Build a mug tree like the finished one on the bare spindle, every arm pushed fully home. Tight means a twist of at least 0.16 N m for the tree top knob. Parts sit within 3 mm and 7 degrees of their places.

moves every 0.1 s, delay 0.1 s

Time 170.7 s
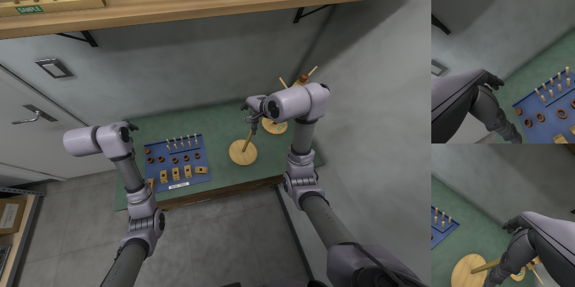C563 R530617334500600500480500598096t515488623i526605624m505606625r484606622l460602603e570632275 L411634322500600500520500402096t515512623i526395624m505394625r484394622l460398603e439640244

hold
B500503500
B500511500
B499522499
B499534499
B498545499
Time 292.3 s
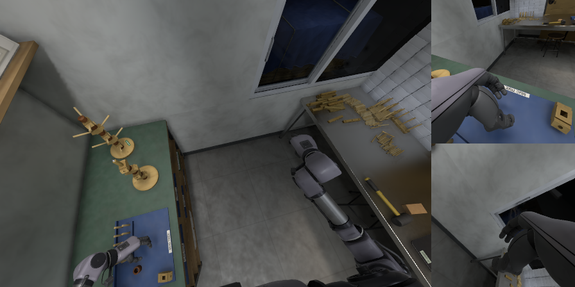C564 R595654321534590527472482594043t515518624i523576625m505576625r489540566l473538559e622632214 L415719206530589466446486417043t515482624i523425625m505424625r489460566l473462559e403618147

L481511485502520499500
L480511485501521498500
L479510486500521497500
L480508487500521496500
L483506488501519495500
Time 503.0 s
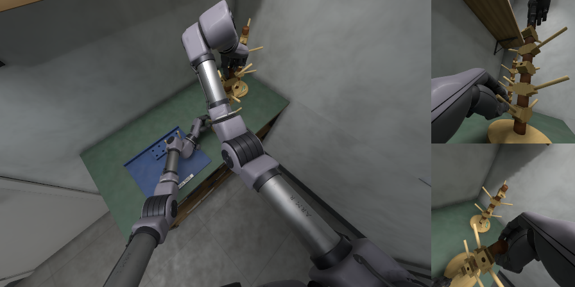C563 R514596372500600501556499583024t514527623i522567625m505565624r488543556l472540551e518592285 L496666362581531549519565427000t514458623i521442625m505447624r488457556l472460551e455631250

hold
hold
hold
L503501498
hold
L504501498
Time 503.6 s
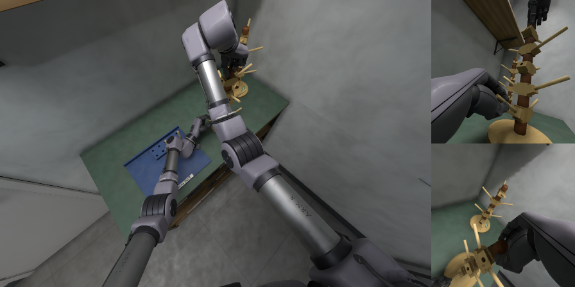C563 R514596372500600501556499583024t514527623i522567625m505565624r488543556l472540551e518592285 L496666363581532549519565427000t514458623i521442625m505447624r488457556l472460551e454631251

hold
hold
L500500497t502492497i499509497
L497499496t501497499i500503499
Rt505527491 L497499496t500501500i500499500m500499500
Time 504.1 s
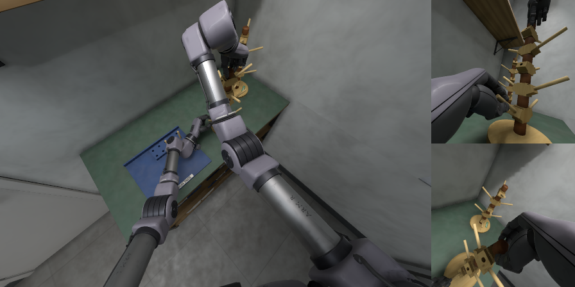C563 R514596372500600501556499583024t514527623i522566625m505565624r488543556l472540551e518592285 L496665362581532549519565427000t514458623i521441625m505447625r488457556l472460551e455632250

L495498497
R499511498 L486494493t500501500m500499500
L478489488499500501500t500501500i500500499m500498500
L472487485499502507500t500502500i500498500m500497500
L471486484498503514500t500508500i501493500m500491500r500501503l500501502
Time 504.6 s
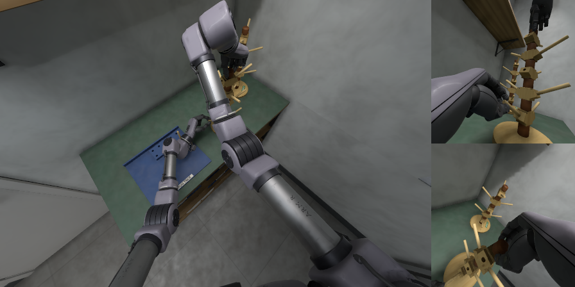C563 R514596372500600501556499583024t514527623i522567625m505565624r488543556l472540551e517592285 L489662359581533548518565426003t514461624i522439625m505445625r488457556l472460551e455637243

L469487486497504518500t501510500m500490500r500502506l501502505
L469489486495504519500r500503507l501502507
L468492486494505519500i500499500r500501506
L467494484494505519500t500502501i500502500r500500504l500500504
L467497484493505519500r500500503l500500502
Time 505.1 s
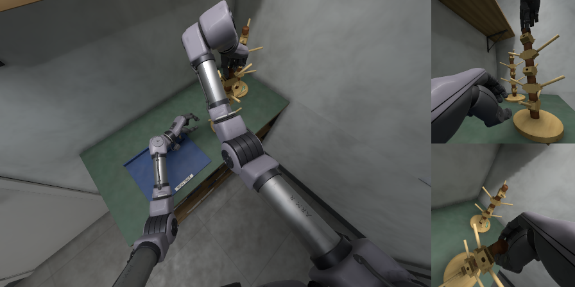C563 R514596372500600501556499583024t514527623i522567625m505565624r488543556l472540551e517592285 L473657352570560539491561421022t515470624i522433625m505435625r489460564l473462558e454643236

L469497484492505519500
L470496484492505519500m500500501
L470496484493504519500
L471496485493504519500
L471497484493505519500
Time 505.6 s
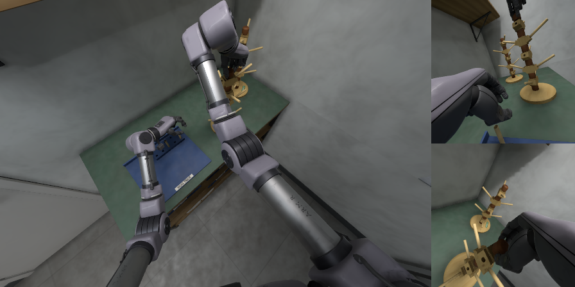C563 R514596372500600501556499583024t514527623i522567625m505565624r488543556l472540551e517592285 L456656344548584526467544416022t515471625i522435625m505434626r489460566l473462559e447642236

L471497484492505519500
L470497484492504519500
L470497484493503519500
L471497483493504519500
L476497485494503515500
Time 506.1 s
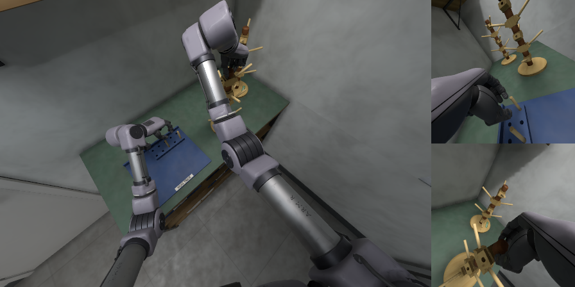C563 R514596372500600501556499583024t514527623i522567625m505565624r488543556l472540551e517592285 L440655336518598512451519415022t515471625i522435625m505435626r489460566l473462559e443640239

L481497489495502512500
L489500492
hold
hold
hold
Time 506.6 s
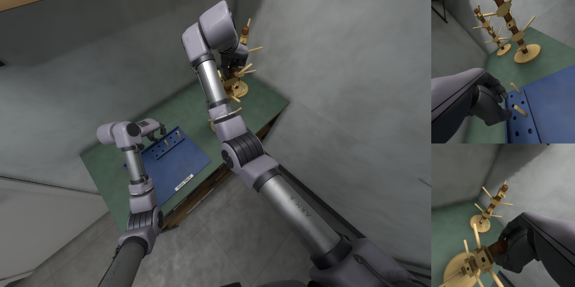C563 R514596372500600501556499583024t514527623i522567625m505565624r488543556l472540551e517592285 L433654332504600506447507416021t515471625i522435625m505435626r489460566l473462559e442639241

L502511498500500501500
L504522496
L505530495
L504530497t500497500i500502500m500503500
L502529498t500494500i500505500m500506500
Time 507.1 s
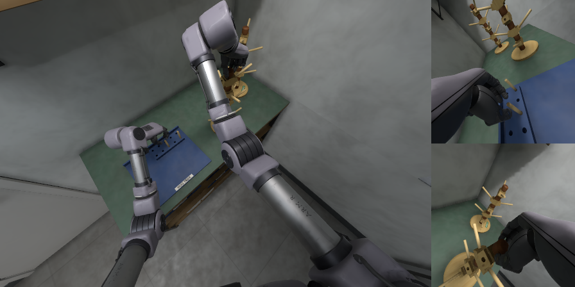C563 R514596372500600501556499583024t514527623i522567625m505565624r488543556l472540551e517592285 L434662331504600506446507416021t515471625i522435625m505435626r489460566l473462559e444641238

L501523499t500494500
L500514499t500494500i500505500m500506500
Lt500494500i500505500m500506500
Lt500494500i500505500m500506500
Ri499485496m500489497 Lt500494500i499505500m500506500
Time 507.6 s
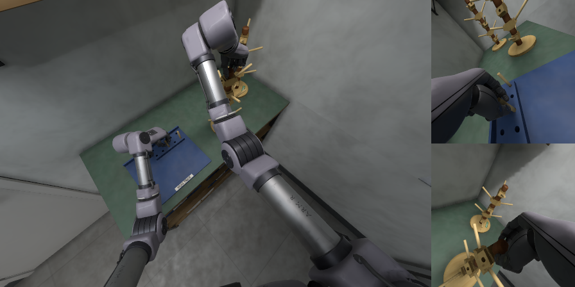C563 R514596372500600501556499583024t514527623i522567625m505565624r488543556l472540551e517592285 L435670331504600506446507416005t515463625i521442626m505443626r489460566l473462559e445642236

Lt500497499i500502500m500502499
Lt501490496i500504498m500504497r500500499l500500499
Lt502484494i499507497m500507496r500500497l500500497
Lt502481492i499509496m500509495
L500499498t502483493i499510496m500507496r500500497
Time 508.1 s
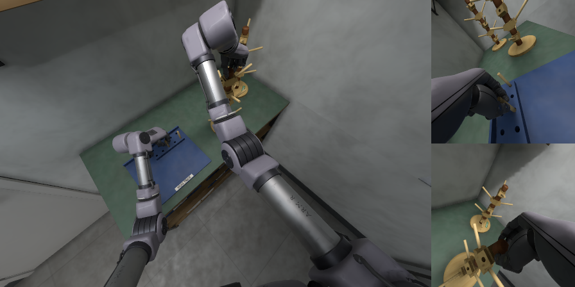C563 R514596372500600501556499583024t514527623i522567625m505565624r488543556l472540551e517592285 L435670331504600506446507416000t515460624i521443626m505447625r489460564l473462557e445642236

L500491498i499511496m500506497r500500497l500500498
L499481499t502485494i499513495m500502499l500500498
L499474500i499514495m500501500r500500497l500500498
L501472500500501499500r500499497l500499498
L508471503503502493500
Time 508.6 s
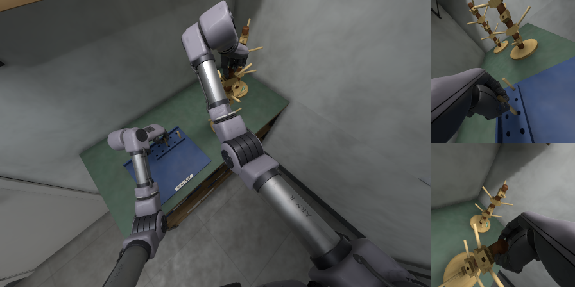C563 R514596372500600501556499583024t514527623i522567625m505565624r488543556l472540551e517592285 L435662331504600506446507416000t515458624i521442626m505450623r489460560l473462554e445641238

L513471507505502488500m500501500r500499498l500499498
L518472510506503484500
L522472512507504482500r500499498l500499498
L525474514508504481500
L527477515508504481500
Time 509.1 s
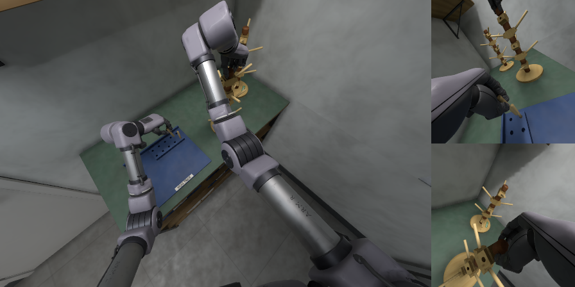C563 R514596372500600501556499583024t514527623i522567625m505565624r488543556l472540551e517592285 L445647337527595515446528420000t515458624i521442626m505450623r488459557l472461552e441639241

L529480517508504481500
L528482517508503481500i499515494m500500501r500499500l500499500
L529484517508503481500
L530485518509503481500
L532486519509503481500
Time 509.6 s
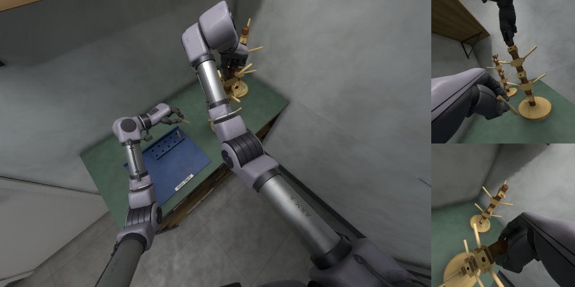C563 R514596372500600501556499583024t514527623i522567625m505565624r488543556l472540551e517592285 L461636347558578524455555430000t515458624i521442626m505450624r488457556l472460551e441636244

L533487518508504481500
L536486519508504481500
L536486520508503482500
L534490518506502485500
L529495514505501488500
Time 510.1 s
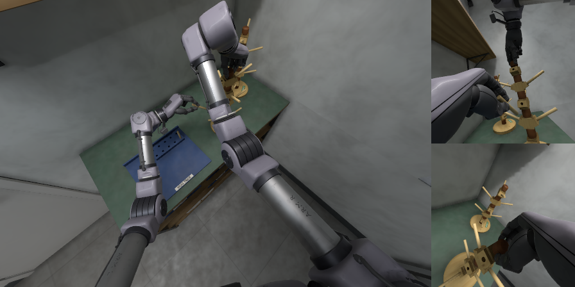C563 R514596372500600501556499583024t514527623i522567625m505565624r488543556l472540551e517592285 L480628357581551529473576441000t515458624i521442626m505450624r488457556l472460551e446631250

L520500509
L511503504
L505503501
hold
hold
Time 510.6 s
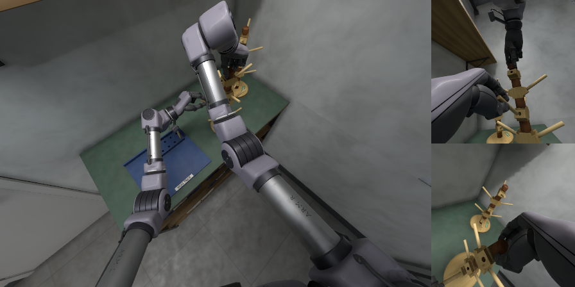C563 R514596372500600501556499583024t514527623i522567625m505565624r488543556l472540551e517592285 L488627361585544530479580444000t515458624i521442626m505450624r488457556l472460551e449627254

hold
Lm500499500
hold
Rt506527491i499484495m500488496
hold
hold
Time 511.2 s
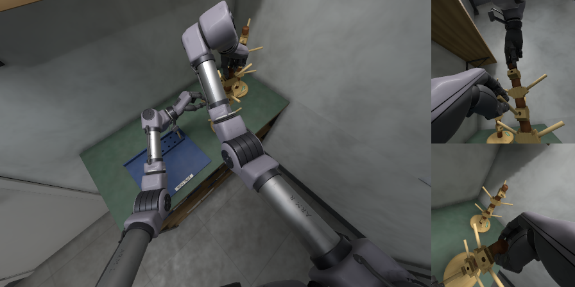C563 R514596372500600501556499583024t514527623i522567625m505565624r488543556l472540551e517592285 L488627361585544530479580444000t515458624i521442626m505450624r488457556l472460551e450627254

L504505501501501496500
L509509504501502492500
L510509505501502493500t503486495m500498501
L508505503
L505503501
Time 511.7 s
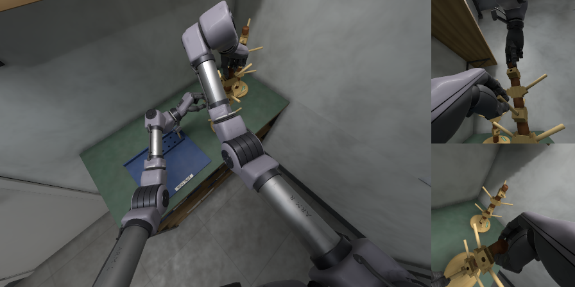C563 R514596372500600501556499583024t514527623i522567625m505565624r488543556l472540551e517592285 L491630363588536529484582446000t515458624i521442626m505450624r488457556l472460551e449624257

L502502500
L500501501
L500500501
hold
L501502498501498500500
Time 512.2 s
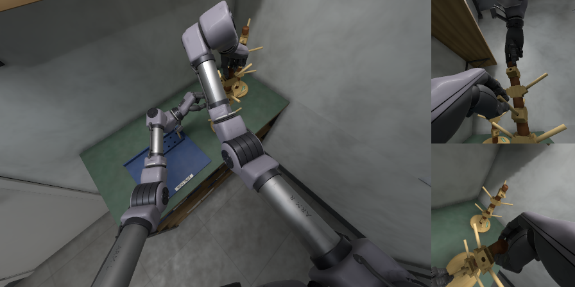C563 R514596372500600501555499583024t514527623i522567625m505565624r488543556l472540551e517592285 L492630364589536529484582446000t515458624i521442626m505449624r488457556l472460551e449622259

L502504495504495498500
L503507492506492496500
L503507492506493496500
L503506494504494497500
hold
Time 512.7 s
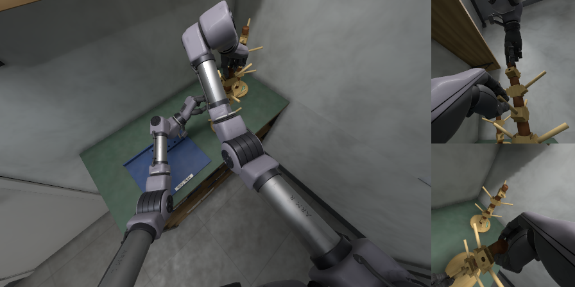C563 R514596372500600501555499583024t515527623i522567625m505565624r488543556l472540551e517592285 L493632362587530540492587451000t515458624i521442626m505449624r488457556l472460551e451628254

L500502498501499499500
hold
hold
L502501499
L504502500
